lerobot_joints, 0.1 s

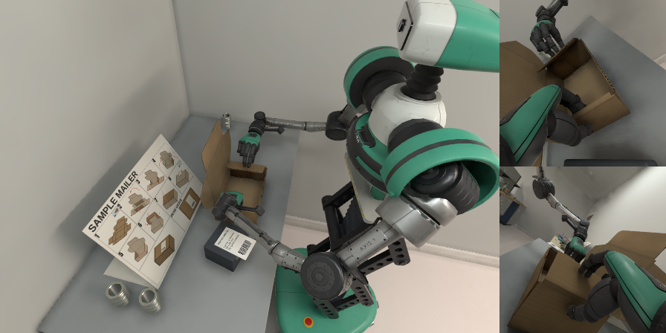R joints 1 23 11 81 103 -88 -93, 394 -220 102, 17 66 -73, 20 71 68, 59, tips 15 7 124, 24 81 125, 6 81 125, -10 40 66, -21 39 60. L joints 41 24 -60 78 81 -62 -63, 429 -9 53, 1 -7 -100, 10 99 -7, 5, tips 16 -33 124, 23 -53 123, 6 -53 123, -10 -44 55, -22 -42 51. Torso joints 412. Base. Camera 370 601 878, 2 -72 -69, -100 -4 2
{"right_j1.pos": 0.6, "right_j2.pos": 23.1, "right_j3.pos": 10.7, "right_j4.pos": 81.4, "right_j5.pos": 102.7, "right_j6.pos": -87.5, "right_j7.pos": -92.6, "right_grip.pos": 61, "right_thumb_x.pos": 15.3, "right_thumb_y.pos": 7.3, "right_thumb_z.pos": 124.4, "right_index_x.pos": 24.1, "right_index_y.pos": 80.9, "right_index_z.pos": 125.1, "right_middle_x.pos": 6.3, "right_middle_y.pos": 81.3, "right_middle_z.pos": 125.3, "right_ring_x.pos": -10.0, "right_ring_y.pos": 40.1, "right_ring_z.pos": 66.0, "right_little_x.pos": -21.0, "right_little_y.pos": 39.2, "right_little_z.pos": 60.0, "left_j1.pos": 41.1, "left_j2.pos": 23.8, "left_j3.pos": -59.7, "left_j4.pos": 78.1, "left_j5.pos": 81.0, "left_j6.pos": -61.8, "left_j7.pos": -62.8, "left_grip.pos": 5, "left_thumb_x.pos": 16.4, "left_thumb_y.pos": -32.9, "left_thumb_z.pos": 124.3, "left_index_x.pos": 22.6, "left_index_y.pos": -52.7, "left_index_z.pos": 123.2, "left_middle_x.pos": 6.4, "left_middle_y.pos": -53.1, "left_middle_z.pos": 122.9, "left_ring_x.pos": -10.0, "left_ring_y.pos": -43.8, "left_ring_z.pos": 55.1, "left_little_x.pos": -21.7, "left_little_y.pos": -42.0, "left_little_z.pos": 51.0, "t1.pos": 411.8, "forward.pos": 0.0, "left.pos": 0.0, "turn_left.pos": 0.0}

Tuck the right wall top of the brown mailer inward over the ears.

{"right_j1.pos": 0.7, "right_j2.pos": 25.9, "right_j3.pos": 7.3, "right_j4.pos": 83.8, "right_j5.pos": 98.8, "right_j6.pos": -84.8, "right_j7.pos": -90.1, "right_grip.pos": 50, "right_thumb_x.pos": 15.4, "right_thumb_y.pos": 7.8, "right_thumb_z.pos": 124.4, "right_index_x.pos": 24.0, "right_index_y.pos": 72.3, "right_index_z.pos": 125.1, "right_middle_x.pos": 6.3, "right_middle_y.pos": 72.1, "right_middle_z.pos": 125.2, "right_ring_x.pos": -10.1, "right_ring_y.pos": 40.1, "right_ring_z.pos": 65.6, "right_little_x.pos": -20.6, "right_little_y.pos": 39.3, "right_little_z.pos": 60.1, "left_j1.pos": 40.7, "left_j2.pos": 22.8, "left_j3.pos": -59.8, "left_j4.pos": 75.6, "left_j5.pos": 81.9, "left_j6.pos": -61.8, "left_j7.pos": -64.1, "left_grip.pos": 0, "left_thumb_x.pos": 17.7, "left_thumb_y.pos": -54.8, "left_thumb_z.pos": 116.5, "left_index_x.pos": 22.2, "left_index_y.pos": -50.4, "left_index_z.pos": 122.3, "left_middle_x.pos": 5.8, "left_middle_y.pos": -49.5, "left_middle_z.pos": 121.3, "left_ring_x.pos": -9.9, "left_ring_y.pos": -42.9, "left_ring_z.pos": 56.3, "left_little_x.pos": -21.7, "left_little_y.pos": -42.0, "left_little_z.pos": 50.9, "t1.pos": 410.2, "forward.pos": 0.0, "left.pos": 0.1, "turn_left.pos": 0.0}
